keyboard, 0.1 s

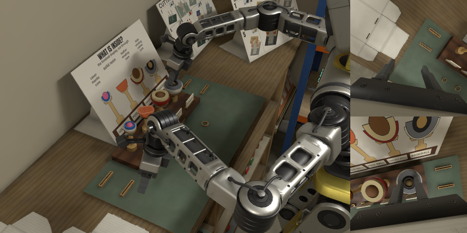R -8 861 1219, -23 97 12, 46 0 89, 29. L -82 826 711, -25 97 4, 13 0 99, 70. Base. Camera 992, 0 65 76, 100 0 0

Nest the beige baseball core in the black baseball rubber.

R> d1 r7
